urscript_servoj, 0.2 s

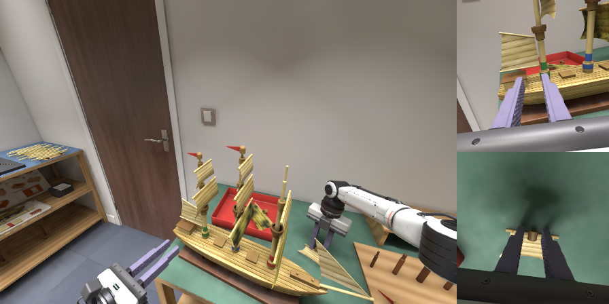R joints 71 37 -86 35 94 -78 -130, 563 -420 18, -7 10 -99, -82 -58 0, 29. L joints 10 43 -38 103 -43 5 82, 545 106 146, 75 -66 -9, -66 -75 0, 30. Torso joints 390. Base. Camera 161 -14 624, 91 -14 -40, -15 -99 0
servoj([1.2410, 0.6530, -1.5050, 0.6088, 1.6355, -1.3535, -2.2623]) # right
rq_move(197) # right
servoj([0.1735, 0.7450, -0.6585, 1.8008, -0.7570, 0.0836, 1.4372]) # left
rq_move(196) # left
set_torso([0.390])
set_base([0.000, 0.000, 0.0000])

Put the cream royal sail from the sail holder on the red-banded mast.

rq_move(255) # right
set_base([0.000, 0.000, -0.0001])
